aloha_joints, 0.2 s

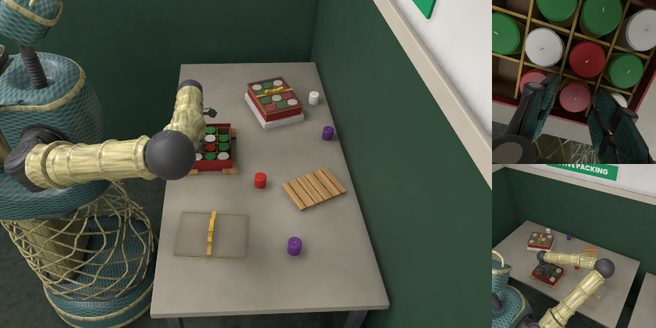R joints 116 22 73 125 -74 -71 -87, 502 74 69, 1 0 -100, 7 -100 0, 51. Torso joints 512. Base. Camera 698 -1057 1098, -1 71 -71, 100 2 1
[2.027, 0.382, 1.267, 2.189, -1.295, -1.240, -1.512, 0.45, 0.512, 0.000, 0.000, 0.000]

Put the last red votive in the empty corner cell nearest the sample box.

[2.033, 0.384, 1.271, 2.187, -1.286, -1.244, -1.517, 0.45, 0.512, 0.000, 0.000, 0.000]
